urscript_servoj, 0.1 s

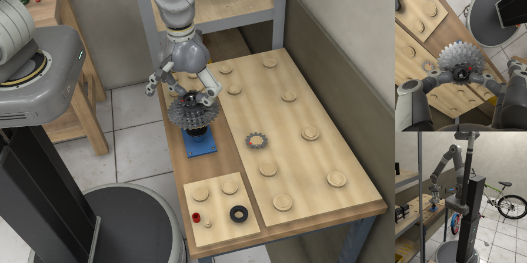R joints 21 18 25 135 -25 34 -137, 428 18 961, 0 0 -100, -83 55 0, 33, tips 0 -29 158, 30 108 170, 0 28 160, -30 108 169. Torso joints 822. Base. Camera 507 -669 1567, -8 68 -73, 99 0 -11
servoj([0.3592, 0.3211, 0.4426, 2.3624, -0.4419, 0.5863, -2.3857])
rq_move(200)
set_thumb([0.000, -0.029, 0.158])
set_index([0.030, 0.108, 0.170])
set_middle([0.000, 0.028, 0.160])
set_ring([-0.030, 0.108, 0.169])
set_torso([0.822])
set_base([0.000, 0.000, 0.0000])

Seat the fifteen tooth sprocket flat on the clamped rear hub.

servoj([0.3584, 0.3226, 0.4419, 2.3623, -0.4427, 0.5853, -2.3844])
rq_move(224)
set_thumb([0.000, -0.026, 0.157])
set_index([0.030, 0.107, 0.170])
set_middle([0.000, 0.022, 0.158])
